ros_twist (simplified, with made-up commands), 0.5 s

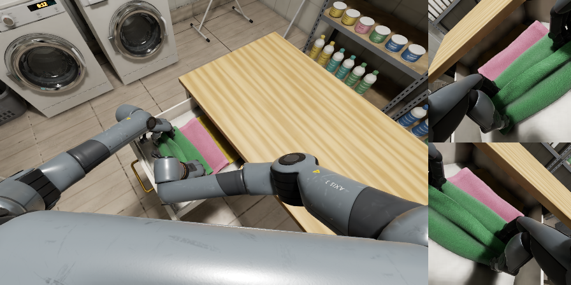R 363 123 714, -13 16 -98, 63 -75 -21, 35, tips 17 21 124, 26 72 124, 6 72 125, -15 73 121. L 518 260 712, -12 15 -98, -63 75 19, 35, tips 17 -21 123, 26 -72 125, 6 -72 125, -15 -73 121. Base. Head 5 62. Camera 114 6 1482, 47 4 -88, 9 -100 0

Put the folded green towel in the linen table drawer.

right_twist: {linear: {x: -0.009, y: 0.013, z: 0.004}, angular: {x: 0.06, y: 0.05, z: 0.00}}
right_gripper: {position: 0.051}
right_thumb: {thumb_x: 0.000, thumb_y: -0.018, thumb_z: 0.000}
right_index: {index_x: 0.003, index_y: 0.016, index_z: 0.000}
right_middle: {middle_x: 0.000, middle_y: 0.015, middle_z: 0.000}
right_ring: {ring_x: -0.003, ring_y: 0.016, ring_z: 0.000}
left_twist: {linear: {x: -0.010, y: 0.014, z: 0.004}, angular: {x: 0.07, y: 0.06, z: 0.00}}
left_gripper: {position: 0.051}
left_thumb: {thumb_x: 0.000, thumb_y: 0.016, thumb_z: 0.000}
left_index: {index_x: 0.003, index_y: -0.017, index_z: 0.000}
left_middle: {middle_x: 0.000, middle_y: -0.019, middle_z: 0.000}
left_ring: {ring_x: -0.002, ring_y: -0.018, ring_z: 0.000}
cmd_vel: {linear: {x: 0.000, y: 0.000}, angular: {z: 0.000}}
head: {pan: 0.00, tilt: 0.00}
